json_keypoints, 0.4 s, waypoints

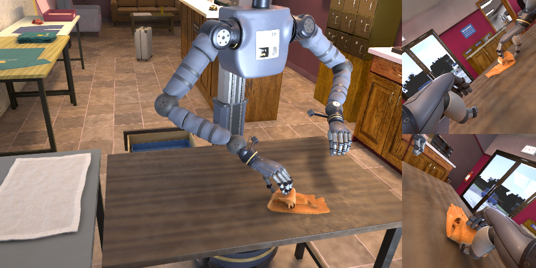R 492 -198 171, 39 19 -90, 80 40 44, 44, tips 15 17 124, 21 76 125, 4 76 125, -13 77 122, -28 79 109. L 456 112 219, 42 -34 -84, -65 53 -54, 36, tips 15 -21 124, 21 -72 125, 4 -72 125, -13 -73 122, -27 -75 109. Base. Camera 1184 -951 885, -76 46 -46, 50 86 2
{"right": {"points": [444.7, -221.4, 279.3, 466.3, -211.3, 157.4, 517.7, -185.6, 185.4], "thumb": [15.3, 17.3, 124.1], "index": [20.9, 76.5, 125.5], "middle": [4.2, 76.1, 125.1], "ring": [-12.6, 77.0, 121.8], "little": [-27.9, 79.1, 109.1]}, "left": {"points": [406.0, 153.7, 320.2, 438.0, 127.3, 204.2, 474.4, 97.6, 234.4], "thumb": [15.1, -21.5, 124.0], "index": [20.7, -72.2, 125.1], "middle": [4.3, -72.3, 124.9], "ring": [-12.7, -72.8, 121.9], "little": [-27.1, -74.8, 109.1]}, "base": [0.0, 0.0, 0.000]}

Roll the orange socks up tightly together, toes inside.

{"right": {"points": [445.2, -221.5, 265.1, 473.9, -207.3, 146.8, 513.4, -187.7, 169.1], "thumb": [15.3, 23.1, 124.1], "index": [20.9, 67.8, 125.5], "middle": [4.3, 67.5, 125.1], "ring": [-12.6, 67.0, 121.8], "little": [-27.9, 69.2, 109.1]}, "left": {"points": [406.8, 153.8, 319.7, 438.7, 127.5, 203.6, 475.2, 97.7, 233.9], "thumb": [15.2, -21.2, 124.0], "index": [21.2, -72.2, 125.3], "middle": [4.2, -73.0, 124.6], "little": [-27.2, -74.6, 109.1]}}
